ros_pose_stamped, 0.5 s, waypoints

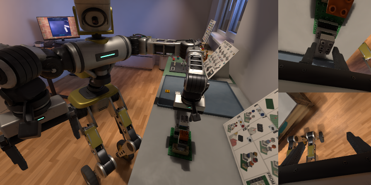R 332 -327 225, 0 0 -100, 0 -100 0, 110. L 454 138 112, -14 26 -96, -87 -49 0, 43. Base. Camera 641 -339 520, -60 61 -51, 71 70 1
right_pose: {position: {x: 0.3320, y: -0.3273, z: 0.2253}, orientation: {x: -1.000, y: 0.000, z: 0.000, w: 0.000}}
right_gripper: {position: 0.1100}
left_pose: {position: {x: 0.4538, y: 0.1376, z: 0.1116}, orientation: {x: -0.852, y: 0.502, z: 0.128, w: 0.076}}
left_gripper: {position: 0.0425}
base: {forward: 0.0000, left: 0.0000, turn_left: 0.000}

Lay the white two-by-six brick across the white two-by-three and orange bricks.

right_pose: {position: {x: 0.3318, y: -0.3273, z: 0.2252}, orientation: {x: -1.000, y: 0.000, z: 0.000, w: 0.000}}
left_pose: {position: {x: 0.4423, y: 0.1953, z: 0.1440}, orientation: {x: -0.856, y: 0.502, z: 0.109, w: 0.064}}
left_gripper: {position: 0.0468}
